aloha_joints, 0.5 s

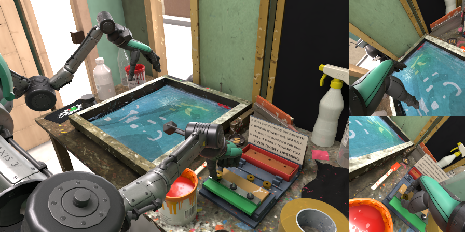R joints 37 68 -50 101 61 -41 12, 511 -303 81, -1 1 -100, 94 34 0, 6, tips 17 33 124, 16 64 125, 7 45 63, -10 43 56, -22 42 51. L joints 38 7 -18 107 5 -99 20, 556 125 234, 0 0 -100, -100 0 0, 96, tips 15 12 123, 21 -106 124, 4 -106 125, -13 -107 122, -28 -104 102. Torso joints 260. Base. Camera 118 -705 597, 48 72 -51, 81 -58 -7
[0.656, 0.125, -0.319, 1.859, 0.089, -1.728, 0.345, 1.00, 0.015, 0.012, 0.123, 0.021, -0.106, 0.124, 0.004, -0.106, 0.125, -0.013, -0.107, 0.122, -0.028, -0.104, 0.102, 0.649, 1.180, -0.873, 1.763, 1.064, -0.722, 0.212, 0.07, 0.017, 0.033, 0.124, 0.016, 0.064, 0.125, 0.007, 0.045, 0.063, -0.010, 0.043, 0.056, -0.022, 0.042, 0.051, 0.260, 0.000, 0.000, 0.000]

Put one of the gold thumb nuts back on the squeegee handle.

[0.657, 0.125, -0.320, 1.859, 0.088, -1.729, 0.345, 1.00, 0.015, 0.012, 0.123, 0.021, -0.106, 0.124, 0.004, -0.106, 0.125, -0.013, -0.107, 0.122, -0.028, -0.104, 0.102, 0.587, 0.941, -0.785, 1.857, 0.366, -1.389, 1.382, 0.00, 0.018, 0.045, 0.120, 0.018, 0.048, 0.120, 0.007, 0.045, 0.063, -0.010, 0.042, 0.056, -0.021, 0.041, 0.052, 0.260, 0.000, 0.000, 0.000]
